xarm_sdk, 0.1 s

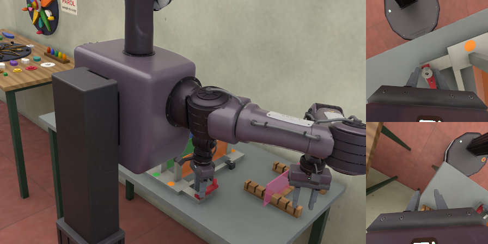R 385 -361 182, 0 0 -100, -59 80 0, 36. L 357 9 45, 0 0 -100, 44 90 0, 38. Base. Camera -574 -731 891, 67 60 -44, 69 -72 6
right.set_servo_cartesian([384.5, -361.3, 182.4, 179.9, 0.1, -143.5])
right.set_gripper_position(278)
left.set_servo_cartesian([357.5, 8.6, 45.4, -179.9, -0.1, 153.7])
left.set_gripper_position(290)
base.move(0.0, 0.0, 0.0)

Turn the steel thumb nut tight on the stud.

right.set_servo_cartesian([384.5, -361.2, 182.5, 179.9, 0.1, -143.5])
left.set_servo_cartesian([358.2, 8.8, 45.8, -180.0, -0.2, 153.7])
left.set_gripper_position(0)
base.move(0.1, 0.1, 0.0)
